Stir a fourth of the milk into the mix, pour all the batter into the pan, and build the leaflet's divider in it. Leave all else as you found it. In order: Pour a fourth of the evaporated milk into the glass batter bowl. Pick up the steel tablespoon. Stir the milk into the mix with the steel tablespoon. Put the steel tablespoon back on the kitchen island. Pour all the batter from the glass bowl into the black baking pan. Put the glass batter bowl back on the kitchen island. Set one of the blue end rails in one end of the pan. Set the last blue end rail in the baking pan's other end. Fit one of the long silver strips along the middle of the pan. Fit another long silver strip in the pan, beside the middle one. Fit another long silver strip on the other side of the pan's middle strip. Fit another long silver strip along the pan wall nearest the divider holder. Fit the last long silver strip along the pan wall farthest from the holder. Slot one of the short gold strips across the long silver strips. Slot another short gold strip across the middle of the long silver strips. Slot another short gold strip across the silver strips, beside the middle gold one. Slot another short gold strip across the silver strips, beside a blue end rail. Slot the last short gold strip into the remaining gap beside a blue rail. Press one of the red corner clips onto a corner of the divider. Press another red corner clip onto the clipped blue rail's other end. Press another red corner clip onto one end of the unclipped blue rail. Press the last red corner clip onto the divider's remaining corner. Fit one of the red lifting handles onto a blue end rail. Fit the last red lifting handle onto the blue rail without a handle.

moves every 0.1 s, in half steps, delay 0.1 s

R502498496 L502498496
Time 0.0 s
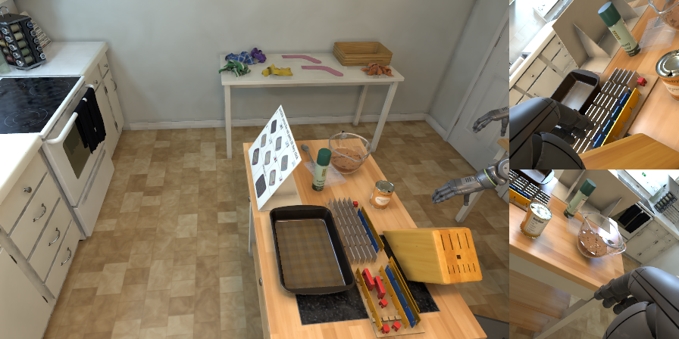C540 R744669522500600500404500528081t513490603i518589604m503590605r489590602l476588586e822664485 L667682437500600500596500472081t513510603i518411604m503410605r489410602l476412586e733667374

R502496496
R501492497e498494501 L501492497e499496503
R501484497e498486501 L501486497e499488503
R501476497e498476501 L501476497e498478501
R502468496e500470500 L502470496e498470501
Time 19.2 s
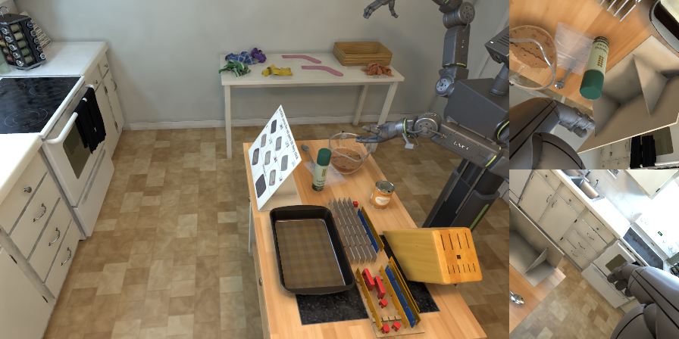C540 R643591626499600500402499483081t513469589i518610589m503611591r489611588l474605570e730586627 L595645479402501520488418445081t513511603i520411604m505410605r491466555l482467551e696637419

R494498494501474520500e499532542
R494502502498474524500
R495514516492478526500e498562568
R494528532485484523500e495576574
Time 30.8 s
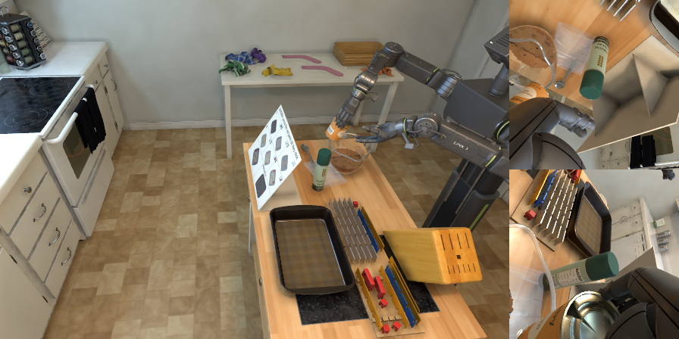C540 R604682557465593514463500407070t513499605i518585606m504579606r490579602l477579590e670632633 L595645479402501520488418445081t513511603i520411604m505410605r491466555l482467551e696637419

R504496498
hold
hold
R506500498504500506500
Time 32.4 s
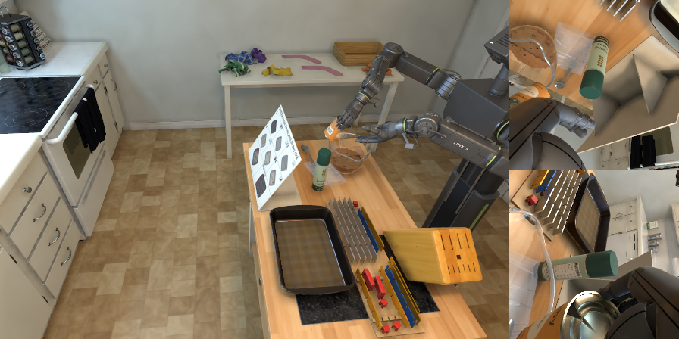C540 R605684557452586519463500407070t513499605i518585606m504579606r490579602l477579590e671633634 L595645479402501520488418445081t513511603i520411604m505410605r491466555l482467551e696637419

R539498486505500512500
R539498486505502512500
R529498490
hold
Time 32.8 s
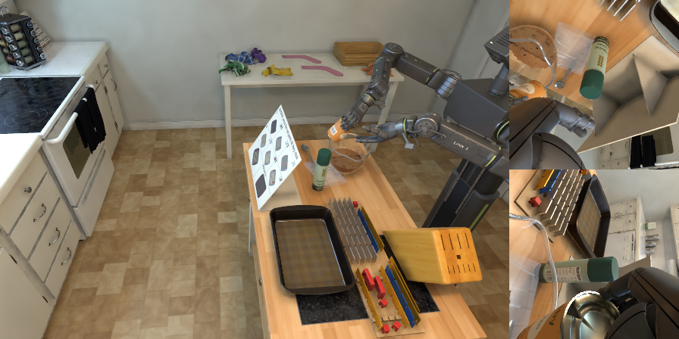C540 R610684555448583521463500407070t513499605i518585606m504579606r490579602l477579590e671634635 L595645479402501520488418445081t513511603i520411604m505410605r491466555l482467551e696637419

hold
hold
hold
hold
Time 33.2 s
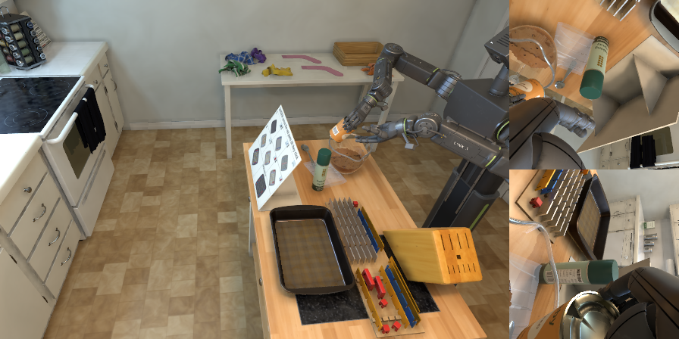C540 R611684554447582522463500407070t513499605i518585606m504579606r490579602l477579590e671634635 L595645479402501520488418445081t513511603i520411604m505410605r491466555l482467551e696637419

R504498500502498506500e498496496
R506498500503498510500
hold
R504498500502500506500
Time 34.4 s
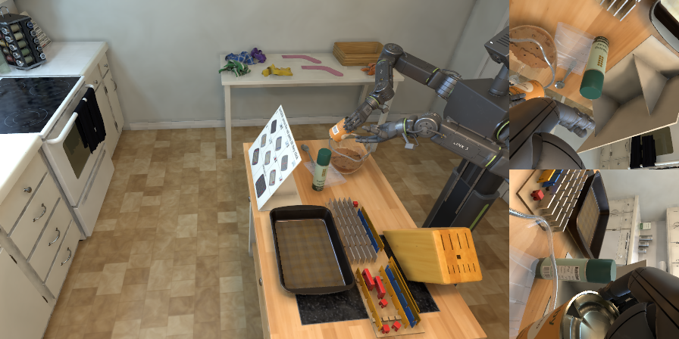C540 R611684554440576524463500407070t513499605i518585606m504579606r490579602l477579590e671634634 L595645479402501520488418445081t513511603i520411604m505410605r491466555l482467551e696636419

hold
R504500500502500506500
R506500500503500510500
R506498500503500510500
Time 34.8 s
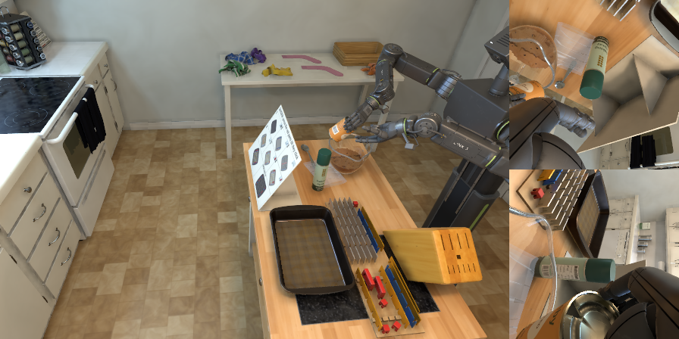C540 R611684554439575525463500407070t513499605i518585606m504579606r490579602l477579590e671635634 L595645479402501520488418445081t513511603i520411604m505410605r491466555l482467551e696636419

hold
hold
hold
R502500498502502506500
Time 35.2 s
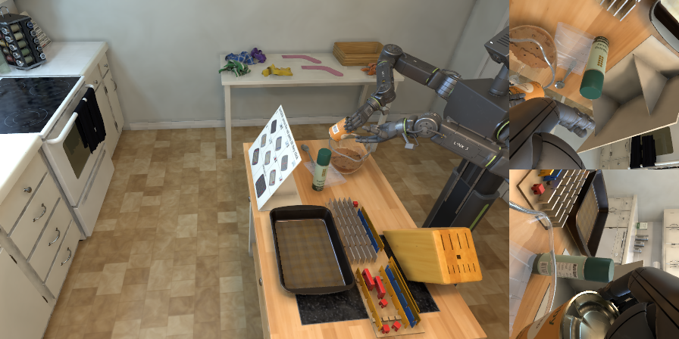C540 R612684554436572526463500407070t513499605i518585606m504579606r490579602l477579590e671635635 L595645479402501520488418445081t513511603i520411604m505410605r491466555l482467551e696636419

R504500498503502512500
hold
hold
hold
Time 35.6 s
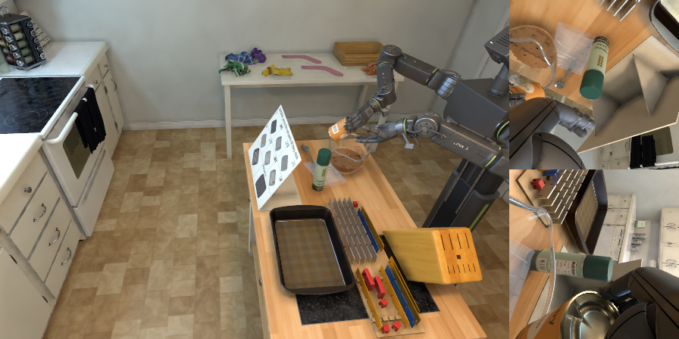C540 R612685554433569527462500407070t513499605i518585606m504579606r490579602l477579590e670636634 L595645479402501520488418445081t513511603i520411604m505410605r491466555l482467551e696636419

hold
R504498498503498508500
R506498498505498512500
R506498498505498510500
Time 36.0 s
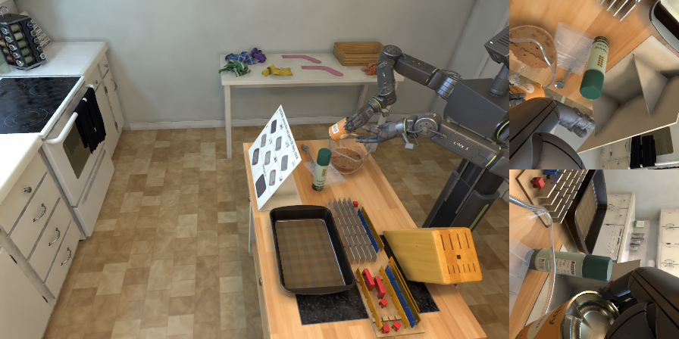C540 R612684554432568527463500407070t513499605i518585606m504579606r490579602l477579590e670636634 L595645479402501520488418445081t513511603i520411604m505410605r491466555l482467551e696636419

R504496498504500506500
hold
hold
hold
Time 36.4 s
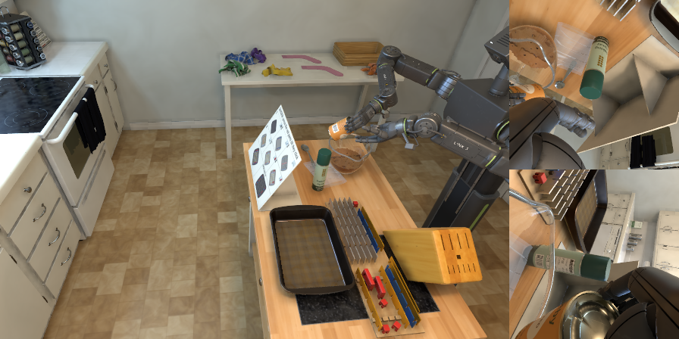C540 R612684554428564528463500407070t513499605i518584606m504579606r490579602l477579590e670637634 L595645479402501520488418445081t513511603i520411604m505410605r491466555l482467551e696636419

R504498500502500504500t502546492i498479503m500486499
R504498500503500508500
R506498500503500510500
R504498500503500510500
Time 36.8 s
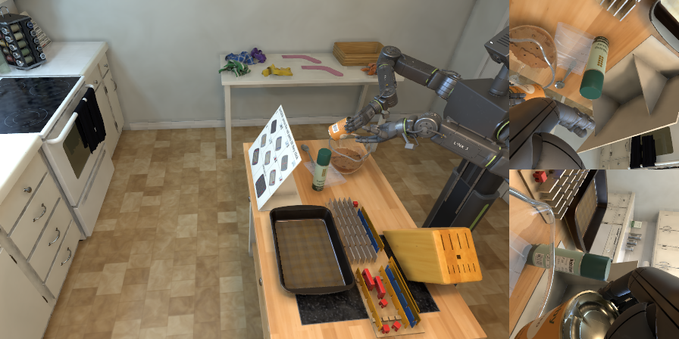C540 R612684554427562529463500407069t514500605i517584606m504579606r490579602l477579590e669637634 L595645479402501520488418445081t513511603i520411604m505410605r491466555l482467551e696636419

R504498500503500510500
R504500500505500512500
R504500500505500512500
R504500500505500512500
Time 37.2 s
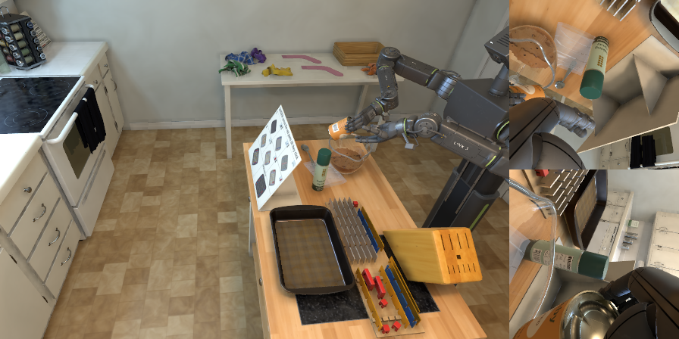C540 R612684554424557530463500407069t515500605i517585606m504579606r490579602l477579590e669638633 L595645479402501520488418445081t513511603i520411604m505410605r491466555l482467551e696636419

R504498500505500510500
R504498500503500510500t499545492i500478502m500485498
hold
R502498500502500504500
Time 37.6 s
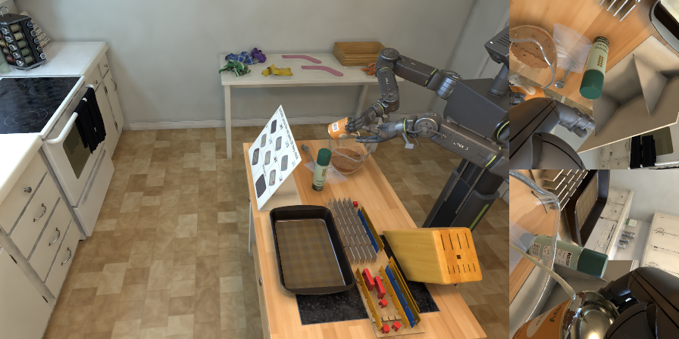C540 R612685554420552532463500407069t515500605i517584606m504579606r490579602l477579590e668640633 L595645479402501520488418445081t513511603i520411604m505410605r491466555l482467551e696636419

hold
hold
R504498500t498544492i500481502m500483498
hold
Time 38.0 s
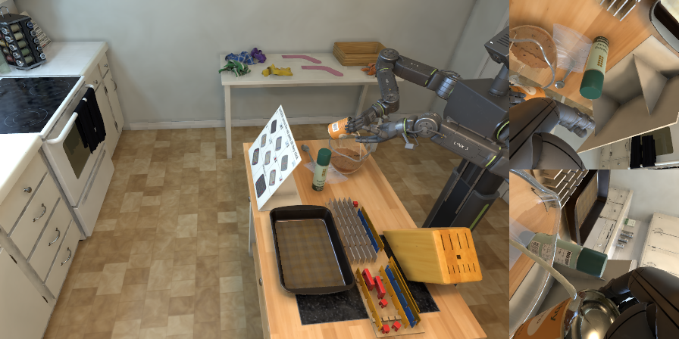C540 R612685554420550532463500407067t515501605i518582606m504580606r490579602l477579590e668640633 L595645479402501520488418445081t513511603i520411604m505410605r491466555l482467551e696636419

hold
hold
hold
hold
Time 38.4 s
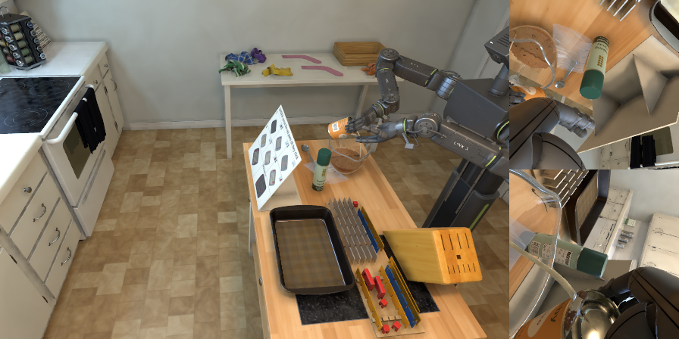C540 R612685554420550532463500407067t514501605i518582606m504581606r490579602l477579590e668640633 L595645479402501520488418445081t513511603i520411604m505410605r491466555l482467551e696636419

hold
hold
hold
hold
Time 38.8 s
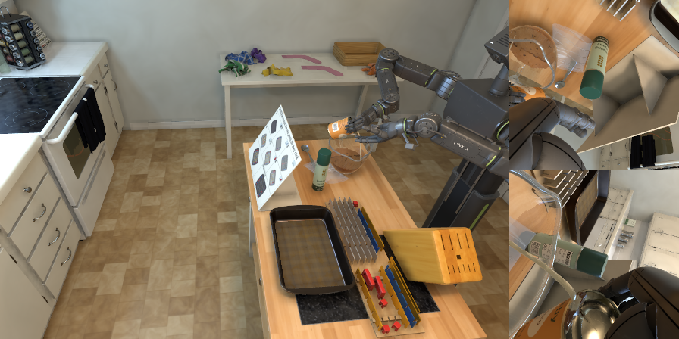C540 R612685554420550532463500407067t513502605i518582606m504581606r490579602l477579590e668640633 L595645479402501520488418445081t513511603i520411604m505410605r491466555l482467551e696636419

hold
hold
hold
hold
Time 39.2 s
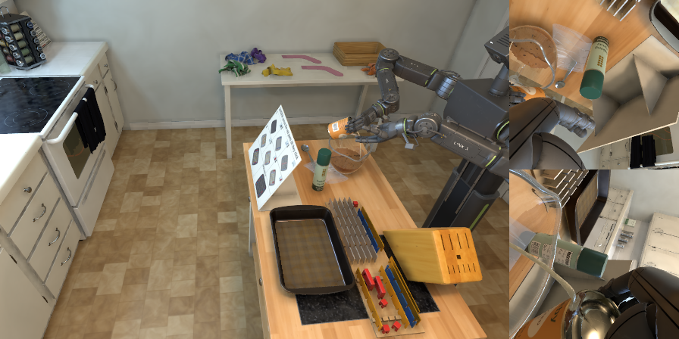C540 R612685554420550532463500407067t513502605i518582606m504581606r490579602l477579590e668640633 L595645479402501520488418445081t513511603i520411604m505410605r491466555l482467551e696636419

hold
hold
hold
hold
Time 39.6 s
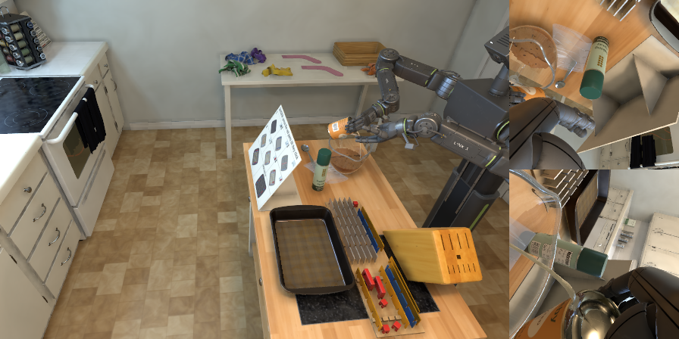C540 R612685554420550532463500407067t513502605i518582606m504581606r490579602l477579590e668640633 L595645479402501520488418445081t513511603i520411604m505410605r491466555l482467551e696636419

hold
hold
hold
hold
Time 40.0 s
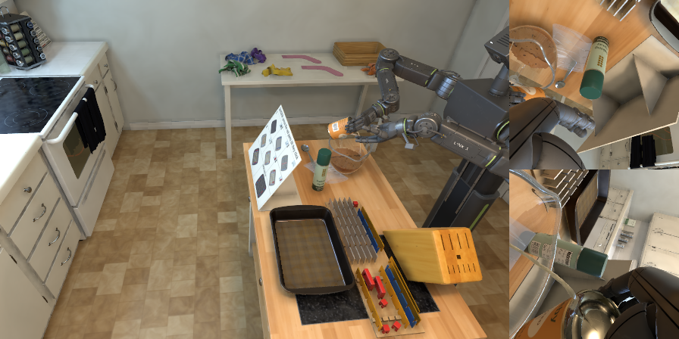C540 R612685554420550532463500407067t513502605i518582606m504581606r490579602l477579590e668640633 L595645479402501520488418445081t513511603i520411604m505410605r491466555l482467551e696636419

hold
hold
hold
hold
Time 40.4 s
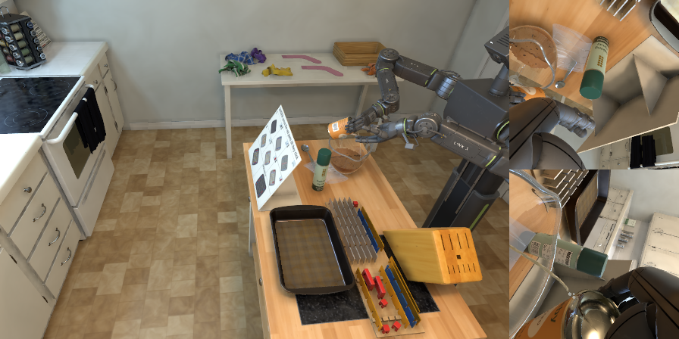C540 R612685554420550532463500407067t513502605i518582606m504581606r490579602l477579590e668640633 L595645479402501520488418445081t513511603i520411604m505410605r491466555l482467551e696636419

hold
hold
hold
hold
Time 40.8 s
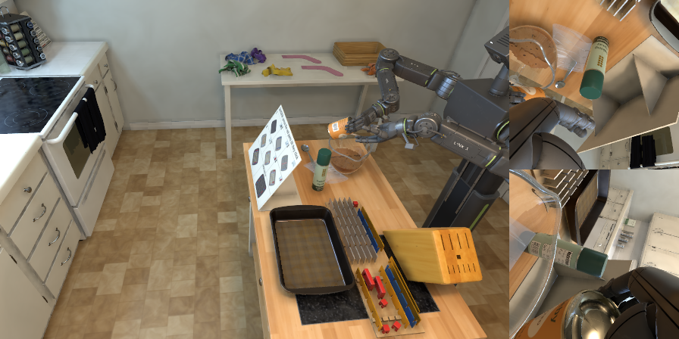C540 R612685554420550532463500407067t513502605i518582606m504581606r490579602l477579590e668640633 L595645479402501520488418445081t513511603i520411604m505410605r491466555l482467551e696636419

hold
hold
hold
hold
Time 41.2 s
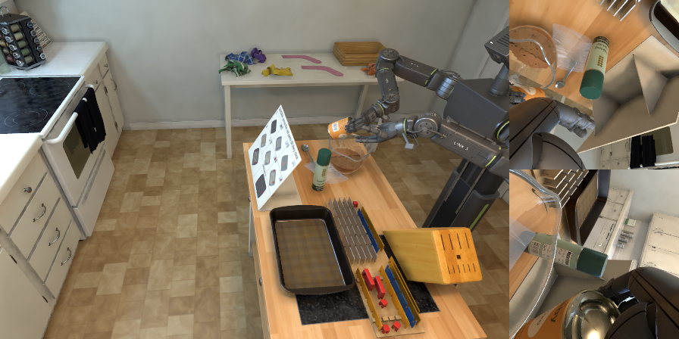C540 R612685554420550532463500407067t513502605i518582606m504581606r490579602l477579590e668640633 L595645479402501520488418445081t513511603i520411604m505410605r491466555l482467551e696636419

hold
hold
hold
hold
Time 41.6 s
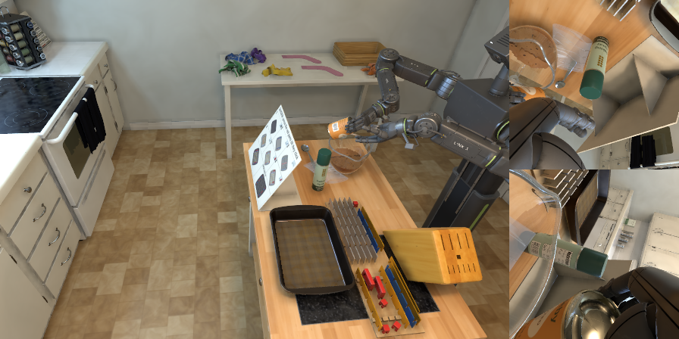C540 R612685554420550532463500407067t513502605i518582606m504581606r490579602l477579590e668640633 L595645479402501520488418445081t513511603i520411604m505410605r491466555l482467551e696636419

hold
hold
hold
hold
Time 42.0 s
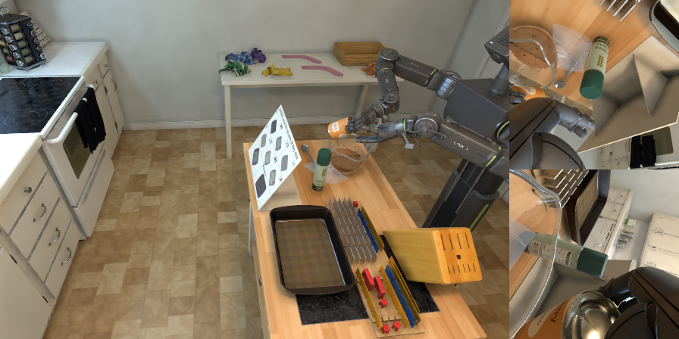C540 R612685554420550532463500407067t513502605i518582606m504581606r490579602l477579590e668640633 L595645479402501520488418445081t513511603i520411604m505410605r491466555l482467551e696636419

hold
hold
Rt500544492i499482502m500482498
hold
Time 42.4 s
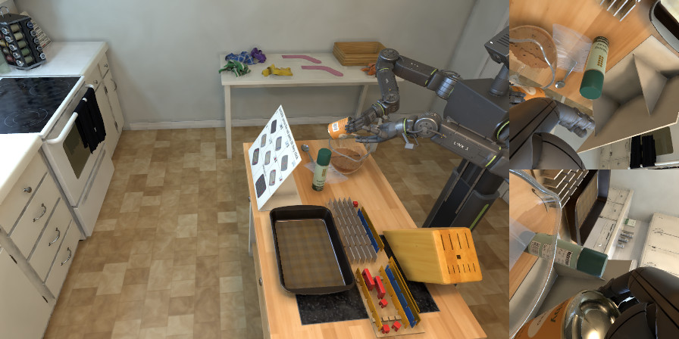C540 R612685554420550532463500407067t513502605i518582606m504581606r490579602l477579590e668640633 L595645479402501520488418445081t513511603i520411604m505410605r491466555l482467551e696636419

hold
hold
hold
hold
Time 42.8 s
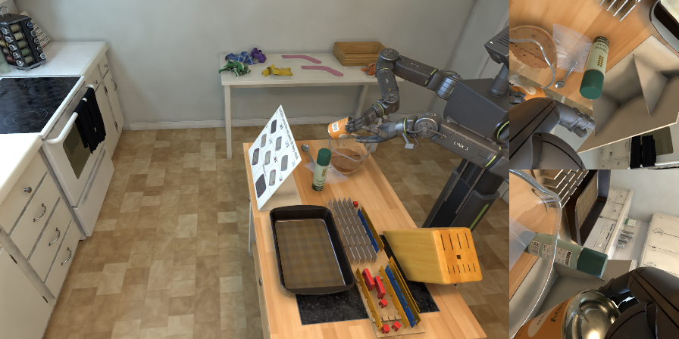C540 R612685554420550532463500407067t513502605i518583606m504581606r490579602l477579590e668640633 L595645479402501520488418445081t513511603i520411604m505410605r491466555l482467551e696636419

hold
hold
hold
hold
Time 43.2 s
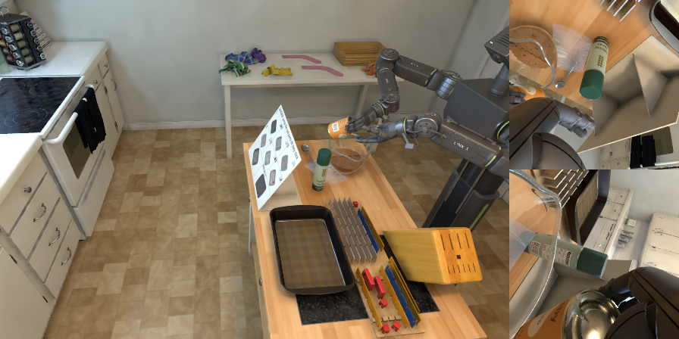C540 R612685554420550532463500407067t513502605i518583606m504581606r490579602l477579590e668640633 L595645479402501520488418445081t513511603i520411604m505410605r491466555l482467551e696636419

hold
hold
hold
hold
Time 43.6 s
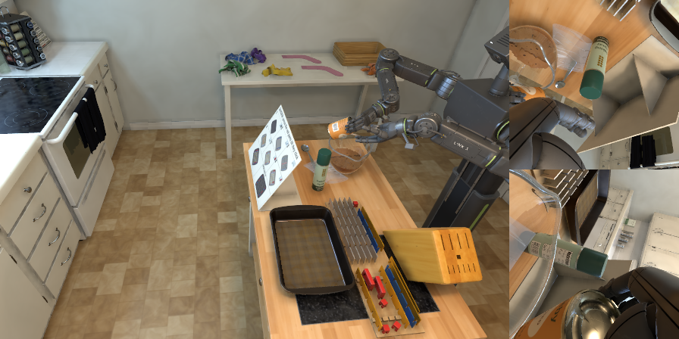C540 R612685554420550532463500407067t513502605i518583606m504581606r490579602l477579590e668640633 L595645479402501520488418445081t513511603i520411604m505410605r491466555l482467551e696636419

hold
hold
hold
hold
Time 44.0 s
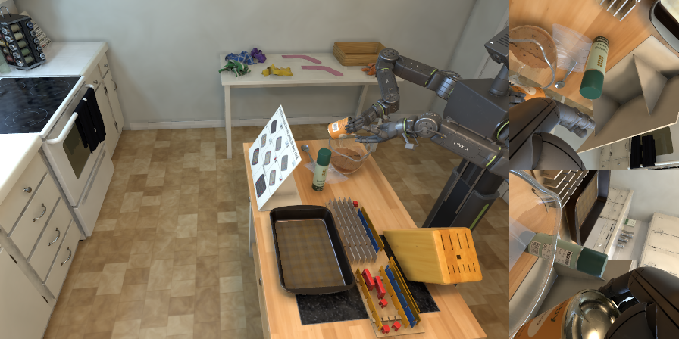C540 R612685554420550532463500407067t513502605i518583606m504581606r490579602l477579590e668640633 L595645479402501520488418445081t513511603i520411604m505410605r491466555l482467551e696636419

hold
hold
hold
hold
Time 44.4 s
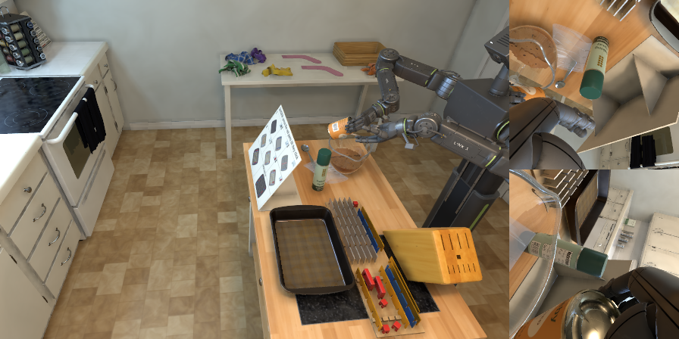C540 R612685554420550532463500407067t513502605i518583606m504581606r490579602l477579590e668640633 L595645479402501520488418445081t513511603i520411604m505410605r491466555l482467551e696636419

hold
hold
hold
hold
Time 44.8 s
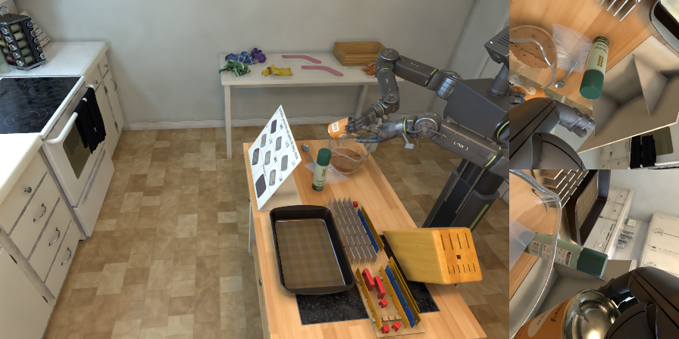C540 R612685554420550532463500407067t513502605i518583606m504581606r490579602l477579590e668640633 L595645479402501520488418445081t513511603i520411604m505410605r491466555l482467551e696636419

hold
hold
hold
hold
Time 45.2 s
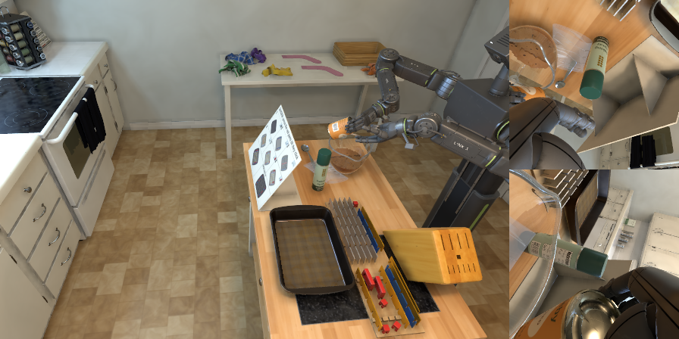C540 R612685554420550532463500407067t513502605i518583606m504581606r490579602l477579590e668640633 L595645479402501520488418445081t513511603i520411604m505410605r491466555l482467551e696636419

hold
hold
hold
hold
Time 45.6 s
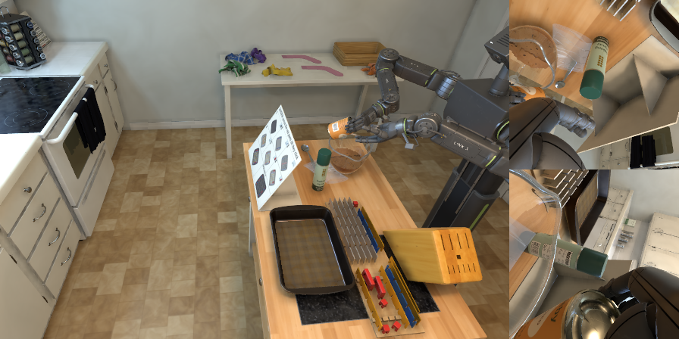C540 R612685554420550532463500407067t513502605i518583606m504581606r490579602l477579590e668640633 L595645479402501520488418445081t513511603i520411604m505410605r491466555l482467551e696636419

hold
hold
hold
hold
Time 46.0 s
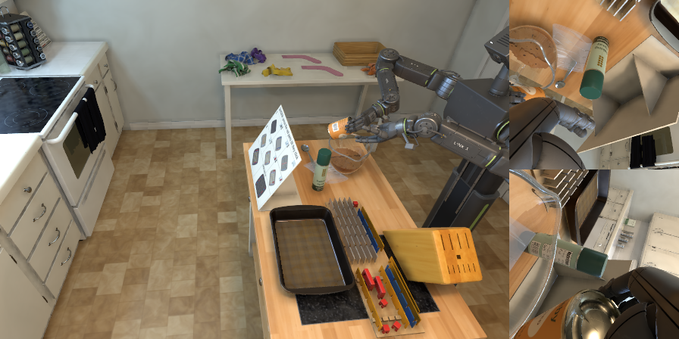C540 R612685554420550532463500407067t513502605i518583606m504581606r490579602l477579590e668640633 L595645479402501520488418445081t513511603i520411604m505410605r491466555l482467551e696636419

hold
hold
hold
hold
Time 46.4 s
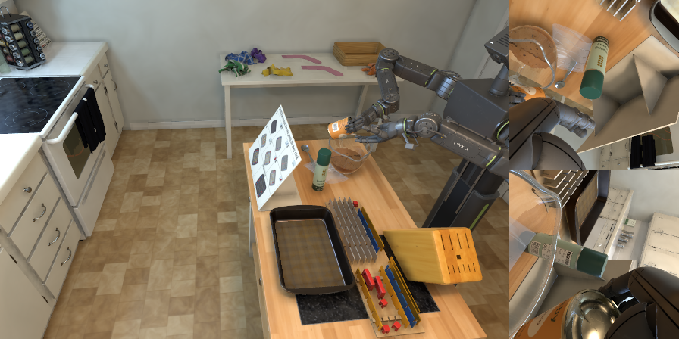C540 R612685554420550532463500407067t513502605i518583606m504581606r490579602l477579590e668640633 L595645479402501520488418445081t513511603i520411604m505410605r491466555l482467551e696636419

hold
hold
hold
hold
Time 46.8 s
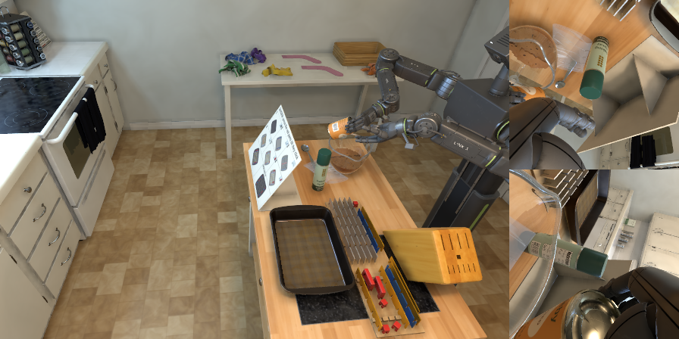C540 R612685554420550532463500407067t513502605i518583606m504581606r490579602l477579590e668640633 L595645479402501520488418445081t513511603i520411604m505410605r491466555l482467551e696636419

hold
hold
Rt501543492i499483503m500481499
hold
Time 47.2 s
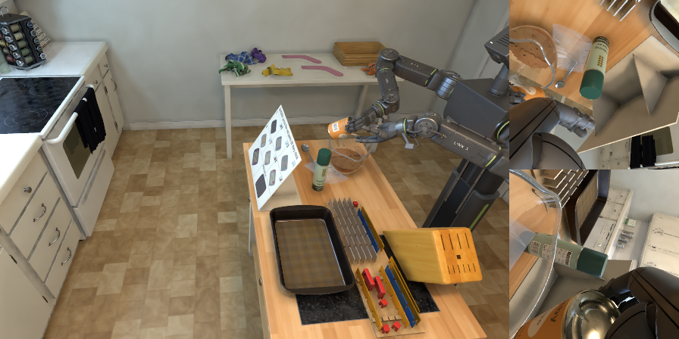C540 R612685554420550532463500407067t513502605i518583606m504581606r490579602l477579590e668640633 L595645479402501520488418445081t513511603i520411604m505410605r491466555l482467551e696636419

hold
hold
hold
hold
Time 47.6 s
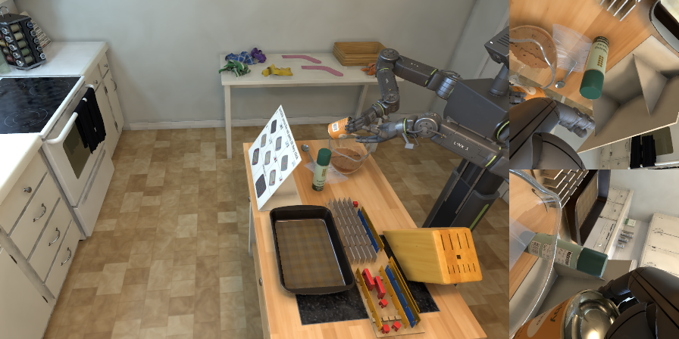C540 R612685554420550532463500407069t514501605i518586605m504580606r490579602l477579590e668640633 L595645479402501520488418445081t513511603i520411604m505410605r491466555l482467551e696636419

hold
Rm499483498
hold
hold
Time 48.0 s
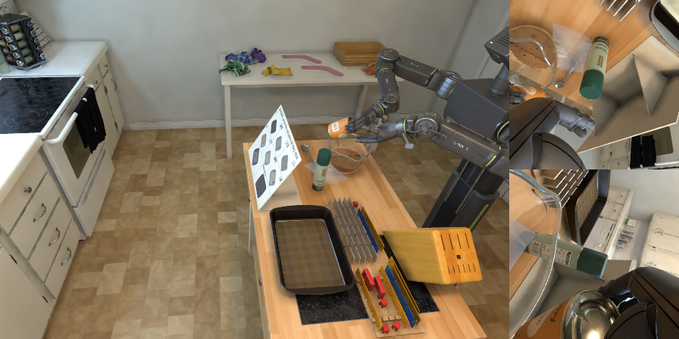C540 R612685554420550532463500407069t514501605i518586605m504580606r490579602l477579590e668640633 L595645479402501520488418445081t513511603i520411604m505410605r491466555l482467551e696636419

hold
hold
hold
hold
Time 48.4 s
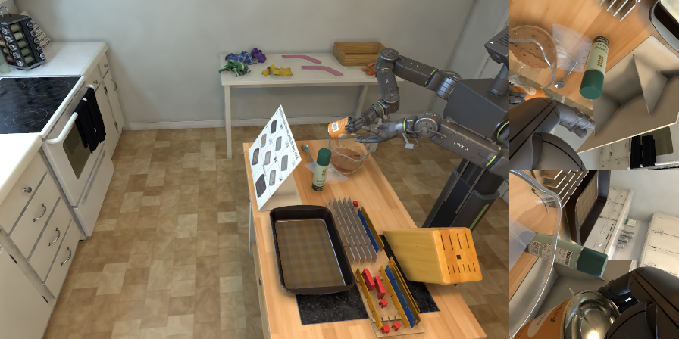C540 R612685554420550532463500407069t514501605i518586605m503580606r490579602l477579590e668640633 L595645479402501520488418445081t513511603i520411604m505410605r491466555l482467551e696636419

hold
hold
hold
hold
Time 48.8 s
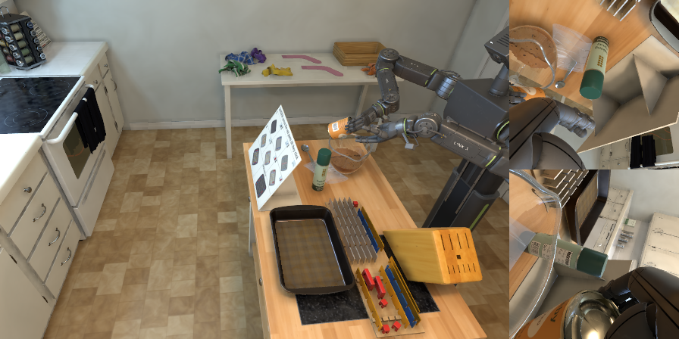C540 R612685554420550532463500407069t514501605i518586605m503580606r490579602l477579590e668640633 L595645479402501520488418445081t513511603i520411604m505410605r491466555l482467551e696636419

hold
hold
hold
hold
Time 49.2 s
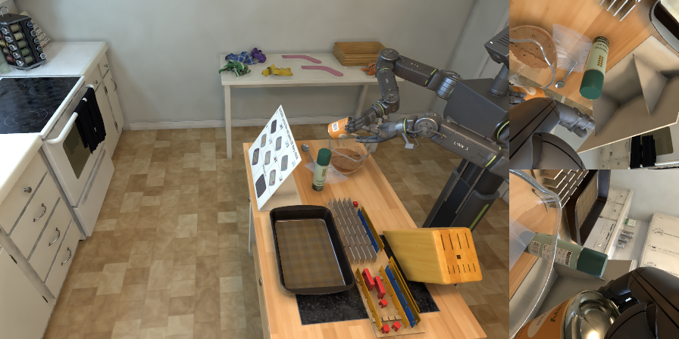C540 R612685554420550532463500407069t514501605i518586605m503580606r490579602l477579590e668640633 L595645479402501520488418445081t513511603i520411604m505410605r491466555l482467551e696636419

hold
Rt499543492i499479503m501483498
R502496500500500502500
R500498502502500504500
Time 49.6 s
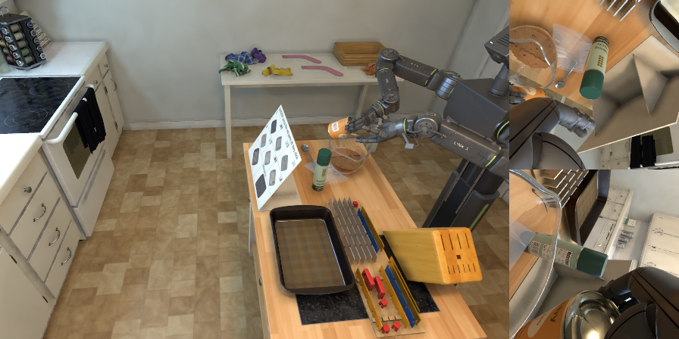C540 R612685554420550532463500407069t514501605i518586605m504580606r490579602l477579590e668640633 L595645479402501520488418445081t513511603i520411604m505410605r491466555l482467551e696636419

R494498504501500508500
R492498505503500510500
R490498507503500512500e496500494
R494498506e498498498
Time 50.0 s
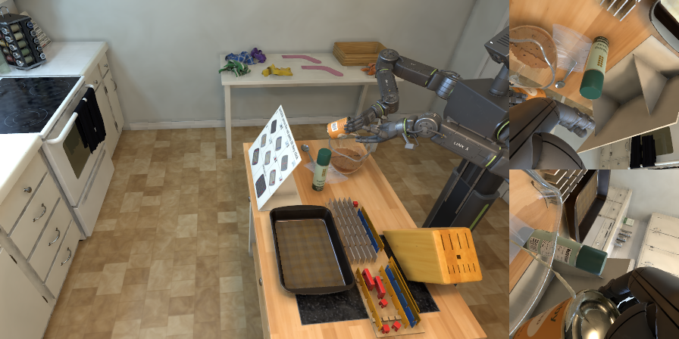C540 R611685555418547532463500407068t514502605i518584606m504581606r490579602l477579590e668641633 L595645479402501520488418445081t513511603i520411604m505410605r491466555l482467551e696636419

hold
R502496500502500502500
hold
hold
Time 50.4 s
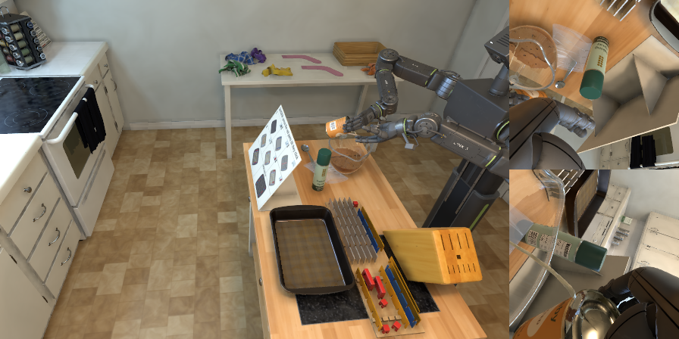C540 R609685555417544533463500407068t514502605i518584606m504581606r490579602l477579590e668640633 L595645479402501520488418445081t513511603i520411604m505410605r491466555l482467551e696637419

hold
hold
hold
Rt500543492m499482498
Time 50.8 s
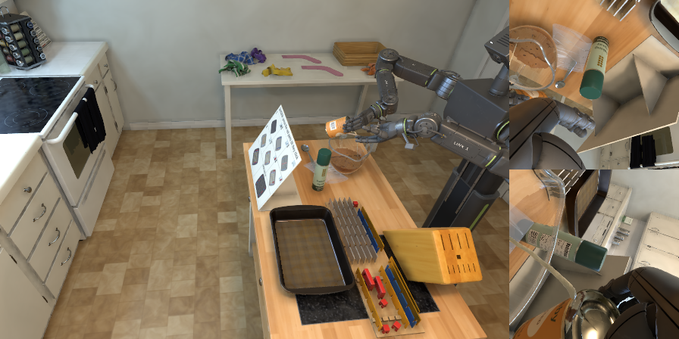C540 R609684555417544533463500407068t514502605i518584606m504581606r490579602l477579590e668640633 L595645479402501520488418445081t513511603i520411604m505410605r491466555l482467551e696636419

hold
hold
hold
hold
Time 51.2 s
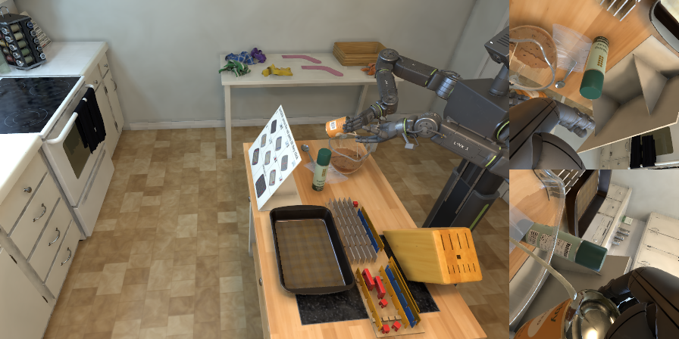C540 R609684555417544533463500407068t514502605i518584606m504581606r490579602l477579590e668640633 L595645479402501520488418445081t513511603i520411604m505410605r491466555l482467551e696636419

hold
hold
hold
hold
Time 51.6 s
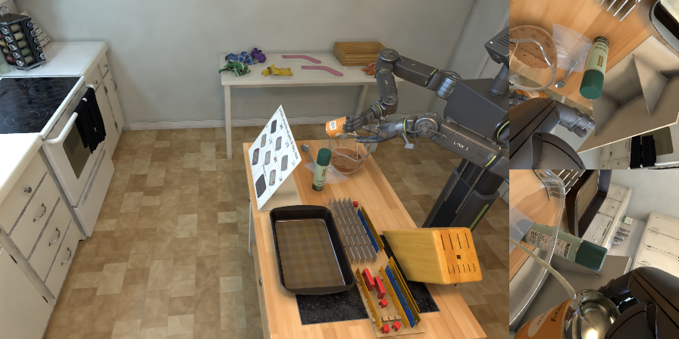C540 R609684555417544533463500407068t514502605i518584606m504581606r490579602l477579590e668640633 L595645479402501520488418445081t513511603i520411604m505410605r491466555l482467551e696636419

hold
hold
hold
hold
